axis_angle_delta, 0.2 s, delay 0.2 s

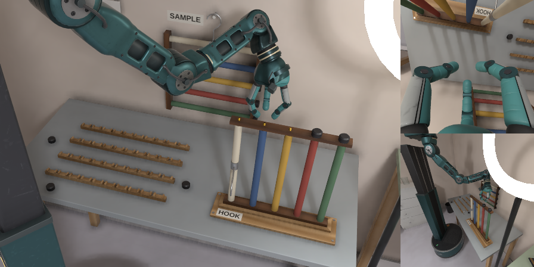R 572 -56 1002, -8 -6 -99, -29 96 -4, 37, tips 0 -27 152, 23 13 152, -23 13 152. Base. Camera -183 -744 1759, 46 61 -64, 80 -59 2

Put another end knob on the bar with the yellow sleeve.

position: -2.6 6.2 -7.9; rotation: 0.03 0.02 1.00 10.4; thumb: 0.0 0.0 0.0; index: -0.1 0.0 0.0; middle: 0.0 0.0 0.0
base: 0.0 0.0 0.0
